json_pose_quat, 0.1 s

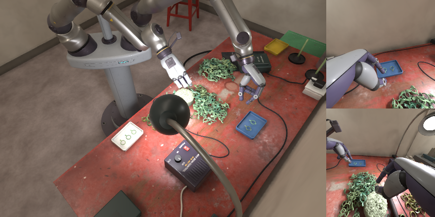R 447 388 134, 6 43 -90, 98 16 15, 0, tips 17 38 136, 23 62 137, 5 36 97, -11 30 87. L 532 626 86, 36 -31 -88, -67 -74 -2, 0, tips 17 -35 137, 24 -66 138, 6 -37 98, -11 -30 88. Camera 1075 261 817, -60 1 -80, 9 99 -6
{"right": {"position": [0.447, 0.388, 0.134], "rotation": [0.115, -0.618, -0.754, -0.192], "gripper": 0.000, "thumb": [0.017, 0.038, 0.136], "index": [0.023, 0.062, 0.137], "middle": [0.005, 0.036, 0.097], "ring": [-0.011, 0.030, 0.087]}, "left": {"position": [0.532, 0.626, 0.086], "rotation": [0.081, 0.904, -0.351, 0.229], "gripper": 0.000, "thumb": [0.017, -0.035, 0.137], "index": [0.024, -0.066, 0.138], "middle": [0.006, -0.037, 0.098], "ring": [-0.011, -0.030, 0.088]}}

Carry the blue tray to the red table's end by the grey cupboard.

{"right": {"position": [0.434, 0.429, 0.122], "rotation": [0.134, -0.618, -0.744, -0.214], "thumb": [0.017, 0.035, 0.137], "index": [0.024, 0.067, 0.138], "middle": [0.005, 0.036, 0.099], "ring": [-0.011, 0.030, 0.088]}, "left": {"position": [0.543, 0.637, 0.074], "rotation": [0.078, 0.909, -0.331, 0.242], "gripper": 0.001, "index": [0.024, -0.068, 0.138], "middle": [0.005, -0.037, 0.099]}}
